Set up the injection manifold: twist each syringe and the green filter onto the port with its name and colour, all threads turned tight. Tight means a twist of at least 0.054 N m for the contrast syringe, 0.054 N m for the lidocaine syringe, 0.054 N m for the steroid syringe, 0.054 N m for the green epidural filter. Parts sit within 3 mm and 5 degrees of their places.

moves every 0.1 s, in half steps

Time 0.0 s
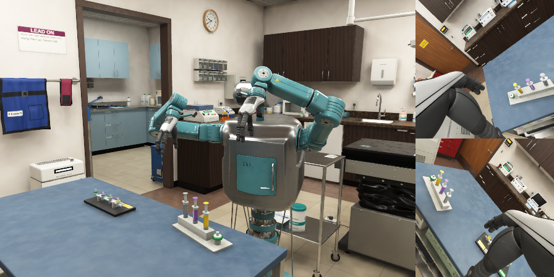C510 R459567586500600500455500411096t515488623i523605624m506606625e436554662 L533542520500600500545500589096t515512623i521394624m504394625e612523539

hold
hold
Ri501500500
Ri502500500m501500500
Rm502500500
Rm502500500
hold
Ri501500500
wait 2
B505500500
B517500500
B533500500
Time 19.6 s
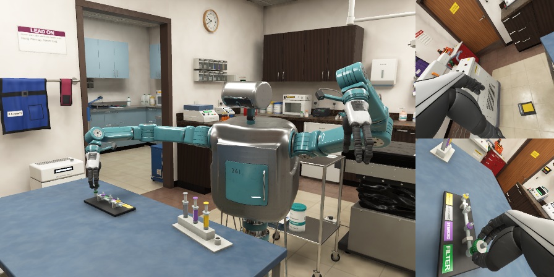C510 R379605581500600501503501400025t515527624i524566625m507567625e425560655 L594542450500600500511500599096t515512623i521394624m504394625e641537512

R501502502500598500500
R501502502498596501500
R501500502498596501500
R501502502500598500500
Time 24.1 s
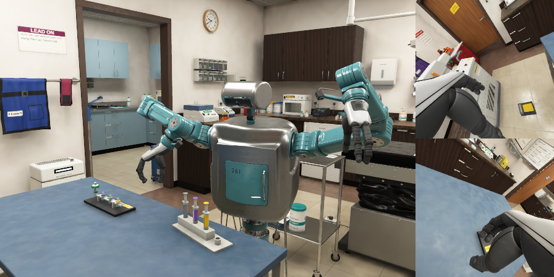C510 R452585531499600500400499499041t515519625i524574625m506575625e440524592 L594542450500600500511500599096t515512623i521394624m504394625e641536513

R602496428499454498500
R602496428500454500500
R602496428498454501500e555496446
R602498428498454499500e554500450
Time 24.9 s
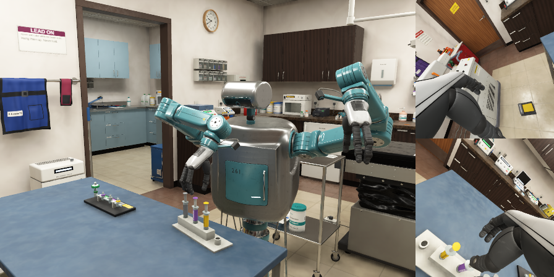C510 R493584501500600500421500438041t515519625i524574625m506575625e462526569 L594542450500600500511500599096t515512623i521394624m504394625e641536513

R538518474500482500500
R517514487
hold
R500500500
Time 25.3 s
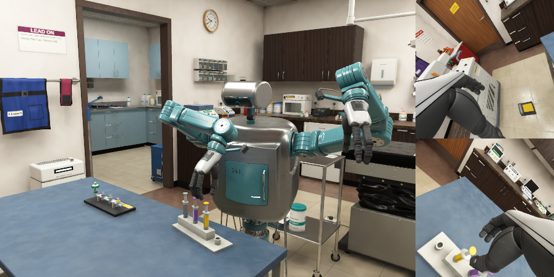C510 R499586498500600501427500432041t515519625i524574625m506575625e466528566 L594542450500600500511500599096t515512623i521394624m504394625e642536513

hold
R500504500t500504500i500497500m500497500
R500518500t500504499i500498500m500499500
R501534502t500508498i500496499m500497499
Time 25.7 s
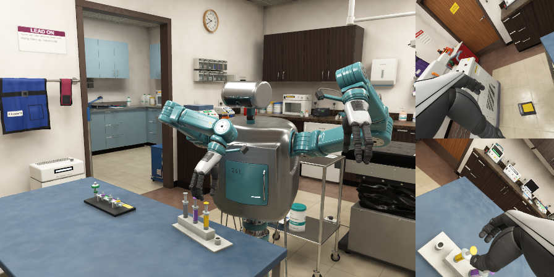C510 R499587498500600500427500432036t515522625i524573625m506573625e466529566 L594542450500600500511500599096t515512623i521394624m504394625e642536513

R501552502498498501500t500501500i500499500m500499500
R500560500t500504500i500498500m500497500
R500558500500500500500t500498501i500500501m500499501e497526490
R502548499m500499500e502518491
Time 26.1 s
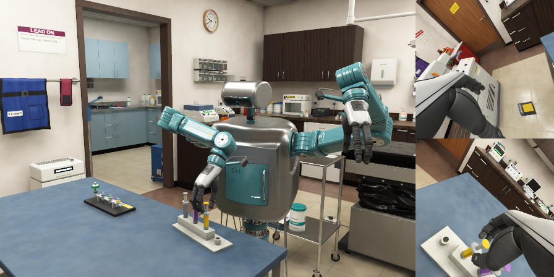C510 R499599498500600500427500432031t515525624i524571625m506571625e465534564 L594542450500600500511500599096t515512623i521394624m504394625e642536513

R502538501e502516493
R500528500e503510495
R500516500t500499500e498508499
Re498502501
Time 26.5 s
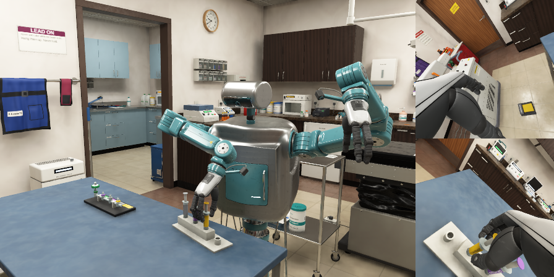C510 R499605498500600500427500432033t515523625i524571626m506571625e465537563 L594542451500600500511500599096t515512623i521394624m504394625e641536513

hold
hold
hold
hold
hold
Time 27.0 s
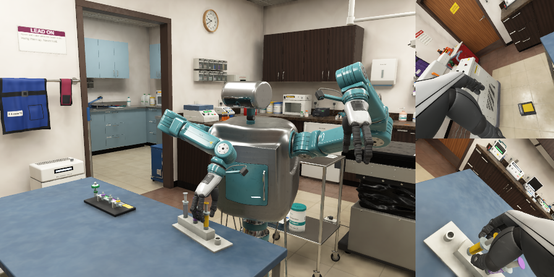C510 R499605498500600500427500432033t515523625i524571626m506571625e465537563 L594542450500600500511500599096t515512623i521394624m504394625e641536513

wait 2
R499500498t500506500i500493500m500495500
hold
Ri500493499
Rt500505500i500493499m500495500
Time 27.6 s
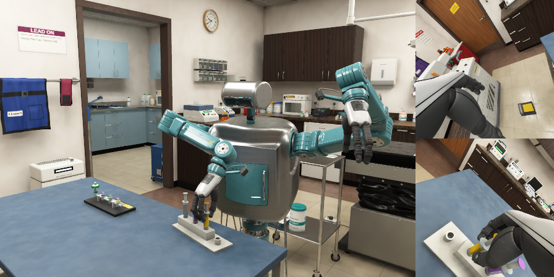C510 R499605498500600500427500432022t515528625i524565626m506566625e465537563 L594542450500600500511500599096t515512623i521394624m504394625e641536513

Rt500504500i500494500m500495500
Rt500504500m500495500
Rt500505500i500495500m500495500
Rt500505500i500494500m500495500
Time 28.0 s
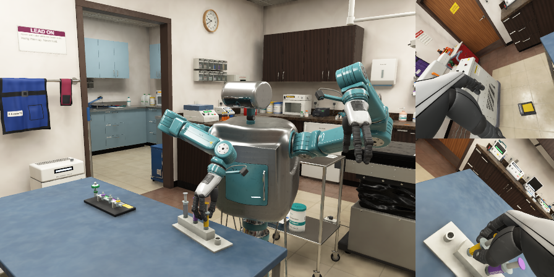C510 R499605498500600500427500432013t515532625i524559626m506561625e465537563 L594542450500600500511500599096t515512623i521394624m504394625e641536513

Rt500501500i500498500m500495500
Rt500502499i499498499m500499500
Rt501507498i499496499m500499499
Rt501513496i499494498m500497498
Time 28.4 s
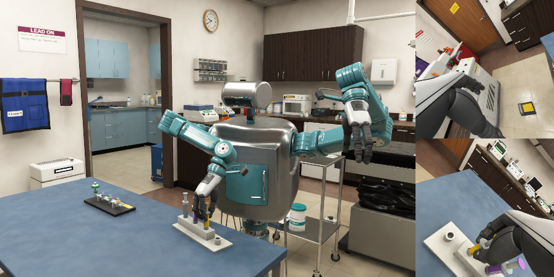C510 R499605498500600500427500432010t515533625i524557626m506559626e465537563 L594542450500600500511500599096t515512623i521394624m504394625e641536513

R500490500t501511497i499495498
R500470500i499494498m500496498
R500446500
R502424499t501510497
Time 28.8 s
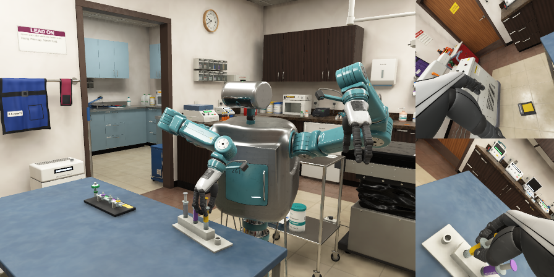C510 R499599498500600500427500432009t515534624i524557626m506559625e465534564 L594542450500600500511500599096t515512623i521394624m504394625e641536513

R500408500
R500402500t501511497i498494498m500495498e508452521
R493404504500496500500
R484408511500490500500t502511497
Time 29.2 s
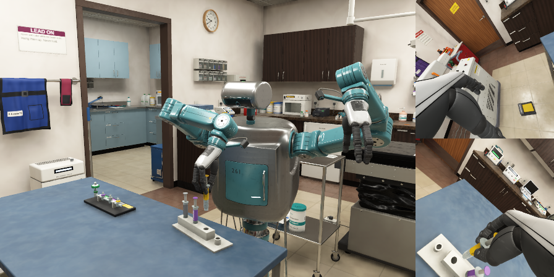C510 R499579498500600500428500431009t515534624i524557626m506559625e466525568 L594542450500600500511500599096t515512623i521394624m504394625e641536513

R459428525500476500500
R428460544500456500500
R405490560500442500500t502512497e377514597
R395508567502436499500t502513496i498493497e375534612
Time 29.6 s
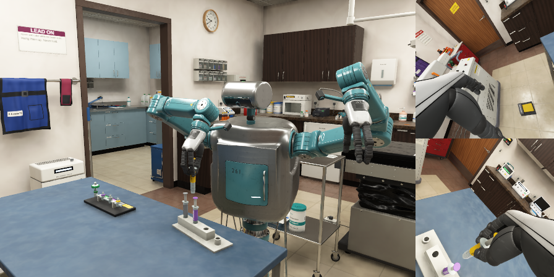C510 R485570506500600499450499413009t515534624i524557626m507559625e448524582 L594542450500600500511500599096t515512623i521394624m504394625e641536513

R395512567502436499500m499494497e387554617
R395514567502436499500e406564618
R395514567500434500500e426568616
R395514567500434500500e447564608
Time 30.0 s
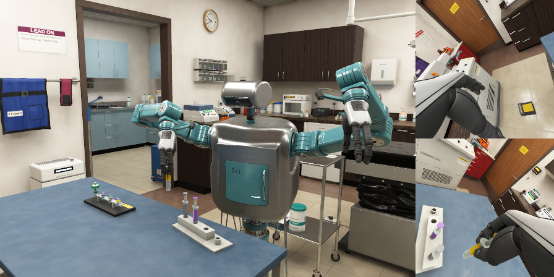C510 R463572520500600500495500400008t515535624i524557626m506558625e427536607 L594542450500600500511500599096t515512623i521394624m504394625e642536513

R392514565500434500500e465556592
R392514565501434502500
R394516565501434502500
R394514565502434501500 L500500500
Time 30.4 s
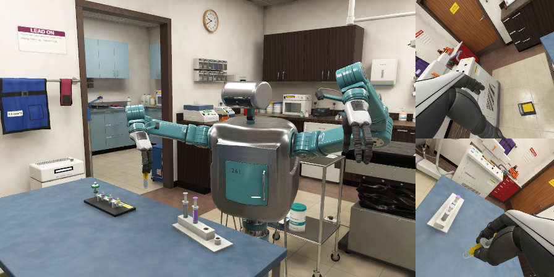C510 R441575534500600499541499409008t515535624i524557626m506558625e422547624 L594542450500600500511500599096t515512623i521394624m504394625e641536513

R395514567502434501500
R397514566501434502500
R405520560501438502500e501504481
R421530549501448502500
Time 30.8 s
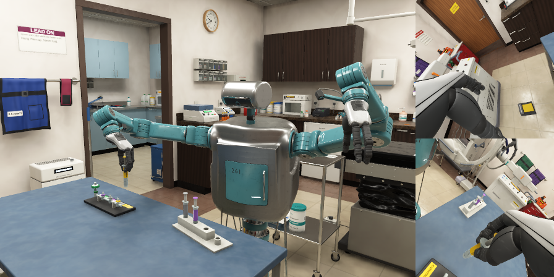C510 R419579548501600499577499437008t515535624i524557626m506558625e421551624 L594542451500600500511500599096t515512623i521394624m504394625e642536513

R444536536502462501500
R468542520502478501500
R487534506
R496518501
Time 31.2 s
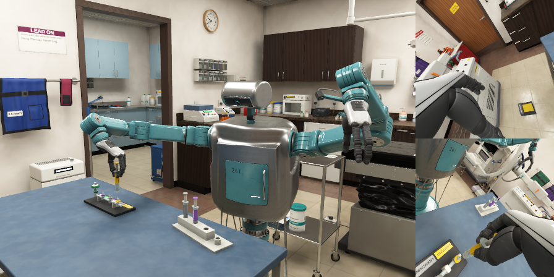C510 R411586553501600499588499452008t515535624i524557626m506558625e421553621 L594542450500600500511500599096t515512623i521394624m504394625e642536513

hold
hold
hold
R500510500504498501500
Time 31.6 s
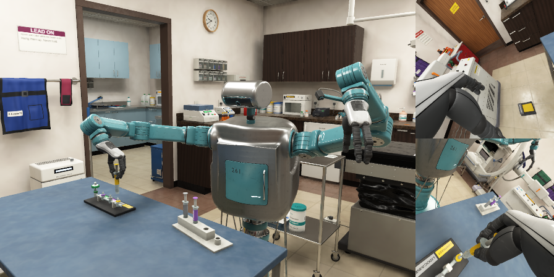C510 R411587553500600500588500452008t515535624i524557626m506558625e421553621 L594542450500600500511500599096t515512623i521394624m504394625e642536513

R500520500506498500500
R500522500504500499500
R500518500
R500514500
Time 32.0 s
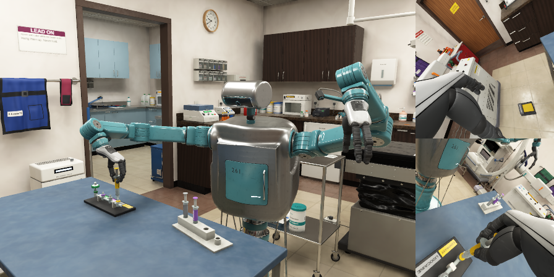C510 R411591553501600502588500452008t515535624i524557626m506558625e421555620 L594542451500600500511500599096t515512623i521394624m504394625e642536513

R500510500
R500508500
R500506500500502500500
R500502500500508500500
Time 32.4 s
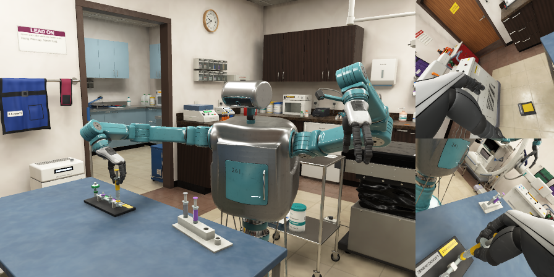C510 R411593553501600502587500451008t515535624i524557626m506558625e421555621 L594542451500600500511500599096t515512623i521394624m504394625e642536513

R500502500498516501500
R500502500498526501500t501512496m500495498
R500502500498538501500
R500502500499566502500
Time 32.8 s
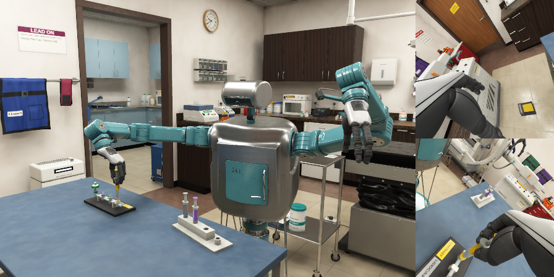C510 R411593553500600501573500432008t515535624i524557626m506558625e420556627 L594542451500600500511500599096t515512623i521394624m504394625e642536513

R500502500499592502500
R501502502498604501500
R500504500498606501500
R500504500498604501500
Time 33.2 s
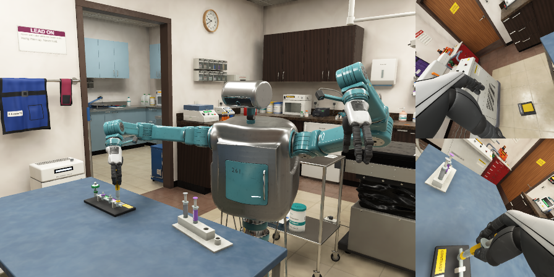C510 R411593553499600501508501400008t514535624i524557626m506559625e422557644 L594542451500600500511500599096t515512623i521394624m504394625e642536513

R500502500500602500500
R500502500499604498500
R500502500500606500500e494490481
R500502500500606500500
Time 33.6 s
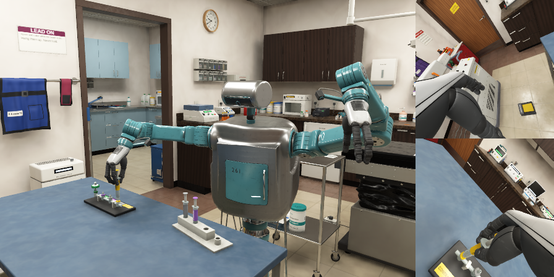C510 R412593553500600500438500422008t514535624i524557626m506559625e422557645 L594542451500600500511500599096t515512623i521394624m504394625e642536513

R500502500500608500500e487480437
R499502498500608500500
R499502498500608500500
R500502500500608500500e500480402
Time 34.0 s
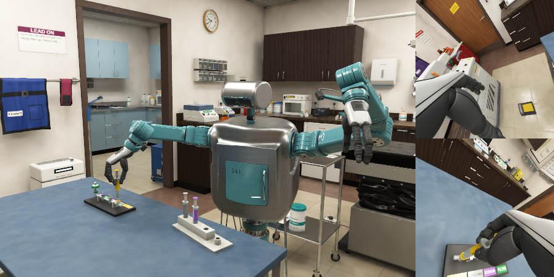C510 R411593553500600499401500488008t514535624i524557626m506559625e421553630 L594542450500600500511500599096t515512623i521394624m504394625e641536513

R500504500502608499500e508468402
R499504498504608499500e518450405
R500502500502604499500e524442413
R500502500501588502500e526450434 Le503498503
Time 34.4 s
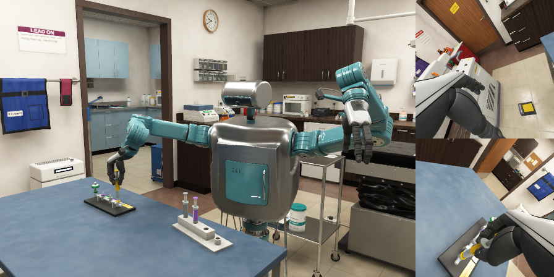C510 R411593552500600500419500559008t514535624i524557626m506559625e424544611 L594542450500600500511500599096t515512623i521394624m504394625e642536513

R500502500501564502500e522464454 Le497506497
R500500500500536500500
hold
hold
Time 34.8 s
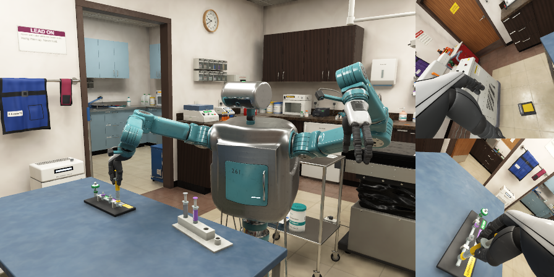C510 R411593552499600500435500576008t514535624i524557626m506559625e427540605 L594542450500600500511500599096t515512623i521394624m504394625e641537512

hold
R502500499t502510497i499494498m500495498e502494499
R502498499500496500500t501504499i500498499m500498499e504488499
R502498499500488500500t500499500i500501500m500501500e504484505
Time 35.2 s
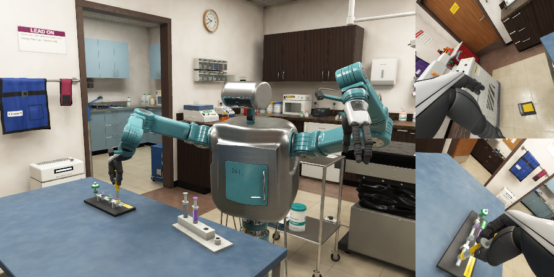C510 R411593552499600500433500574009t515534624i524558626m506559625e427539605 L594542451500600500511500599096t515512623i521394624m504394625e641537512

R502498499500472500500m500501500
R501500502499440498500t500498500i499501500m500502500
R501500502499412498500t500497500i499502500m500502500e483500570
R501500502500398500500t500494500i500505500m500505500
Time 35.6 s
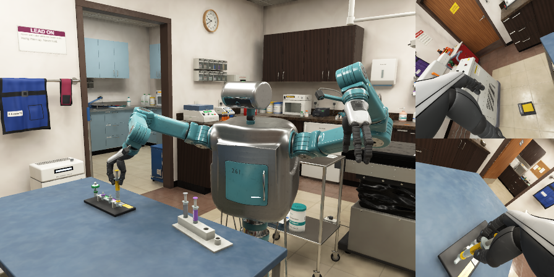C510 R411593552500600500406500535014t514532624i523561626m506562625e425538613 L594542451500600500511500599096t515512623i521394624m504394625e641537512

R501500502500394500500t500494500i500509499m500506500
R501502502500394500500i500507499m500504500
R498500501500394500500i500503500
R499498502500394500500m501500500
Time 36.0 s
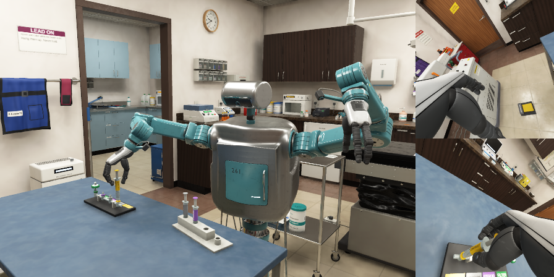C510 R411593553500600500409500459025t514527624i524568625m506567625e422545633 L594542450500600500511500599096t515512623i521394624m504394625e641537512

R499500502500394500500t501500500
R498500501500396500500
R498502501499398498500
R498500501499400498500
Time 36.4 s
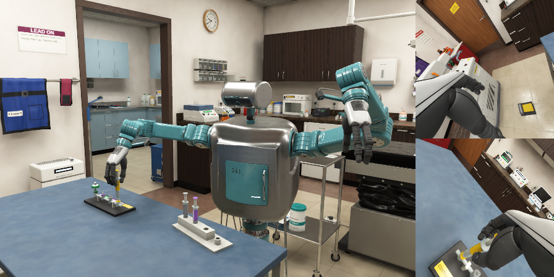C510 R411593553500600500462500408025t515527624i524567626m507566625e423553647 L594542451500600500511500599096t515512623i521394624m504394625e641537512

R498500501500402500500
R498500501500402500500e496490480
R498500501500398500500
R498500501500396500500e491474440 Le501498502
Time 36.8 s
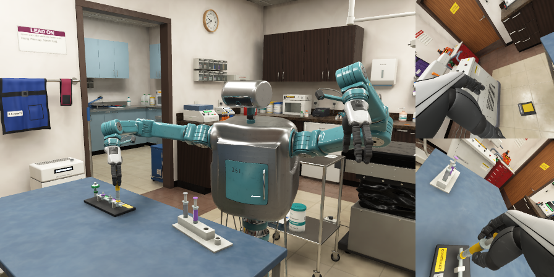C510 R411593553500600501532501405025t515527624i524567626m507566625e422552644 L594542451500600500511500599096t515512623i521394624m504394625e642536513

R499502498500394500500
R501498496498406501500
R501498498498428501500
R500500500500456500500
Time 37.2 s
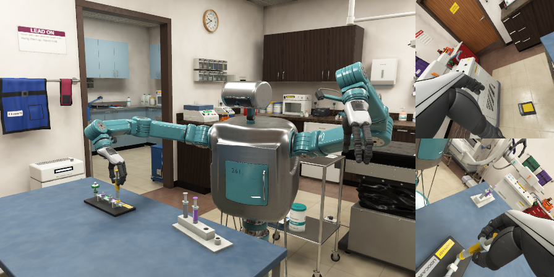C510 R411593553500600500580500440025t515527624i524567626m507566625e421549628 L594542450500600500511500599096t515512623i521394624m504394625e642536513

R500500500500480500500
hold
hold
Ri500498500
Rt500505500i500494500m500495500
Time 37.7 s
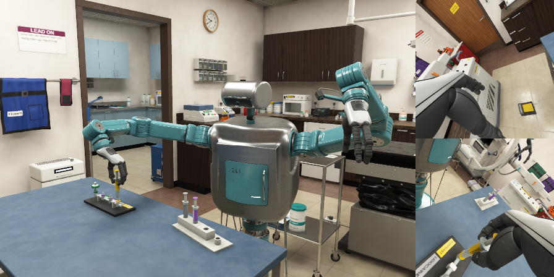C510 R411593553500600500583500444025t515527624i524567626m507566625e421549625 L594542451500600500511500599096t515512623i521394624m504394625e642536513

hold
Rt500505500i500494500m500495500
Rt500504500i500494500m500495500
Rt500504500i500494500m500495500
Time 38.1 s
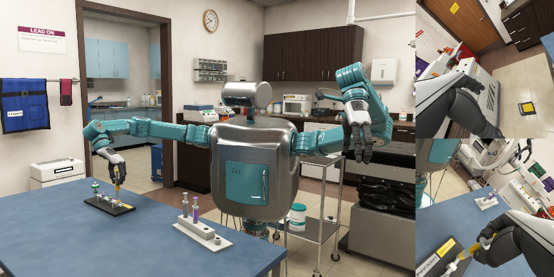C510 R411593553500600500583500444013t515532624i524560626m507561625e421549625 L594542450500600500511500599096t515512623i521394624m504394625e642536513

Rt500504500i500498499m500495500
Rt500499500m500495500
Rt500505498i499494498m499498498
Rt501512496i498491498m499496497
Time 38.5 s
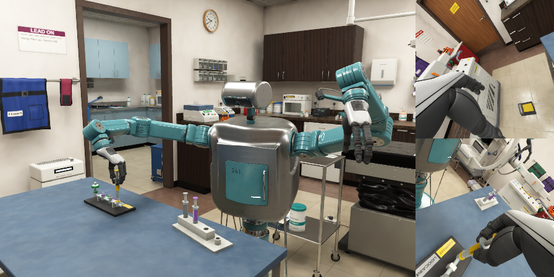C510 R411593553500600500583500444011t515532625i524559626m507558626e421549625 L594542450500600500511500599096t515512623i521394624m504394625e642536513

Rt501515495i498490497m499495496
R498500501500512500500t501513496m500495498
R500500500500532500500
R499500502501560502500t502514496m500495498e502502562 Le500502500
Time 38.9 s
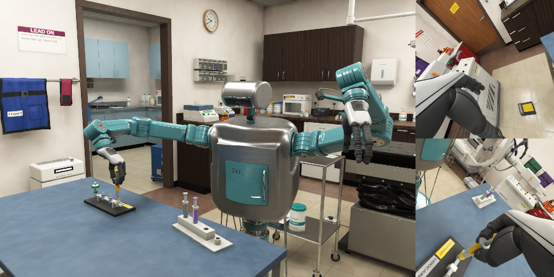C510 R411593553500600500577500436008t515534624i524557626m506557625e421549628 L594542450500600500511500599096t515512623i521394624m504394625e642536513

R499502502501588502500t502516495i498491497m500494497
R501502502500602500500i498490497m499493497
R501502502498602499500t503517494i498489496m499492496
R501502502498598499500
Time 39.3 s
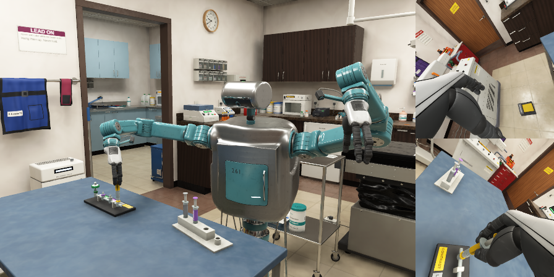C510 R411593553500600500520500402007t514535624i524557626m506557625e422552644 L594542451500600500511500599096t515512623i521394624m504394625e642536513

R502502501500596500500
R502502499500598500500
R502502499500602500500e500484487
R502502499500604500500
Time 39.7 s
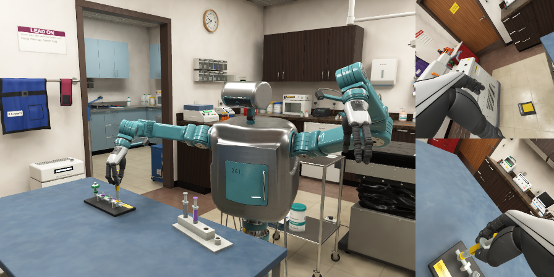C510 R411593553500600500451500413007t513535624i525556626m506557625e423553647 L594542451500600500511500599096t515512623i521394624m504394625e642536513

R502502499500608500500
R502502499502610499500e496448422
R501502498502612501500t505517494
R501502498502610501500
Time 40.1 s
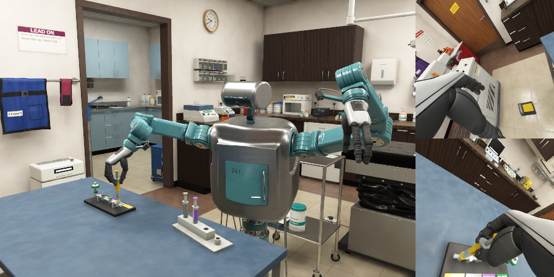C510 R411593553501600500403500474007t513535624i525556626m506557624e422544632 L594542451500600500511500599096t515512623i521394624m504394625e642536513

R501502498501592502500e511464409
R501500498502570499500
R501500498502560499500
R501500498502556499500
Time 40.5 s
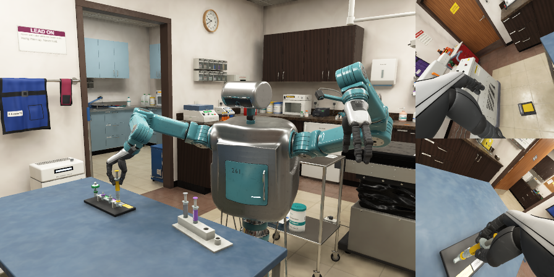C510 R411593553500600499405500530007t513535624i525556626m506557625e424538617 L594542451500600500511500599096t515512623i521394624m504394625e642536513

R501500498502556499500t507517494i497490496
R501500498502556499500e512496450
R501500498500556500500
R501500498500552500500t509517494i497490496e514492462
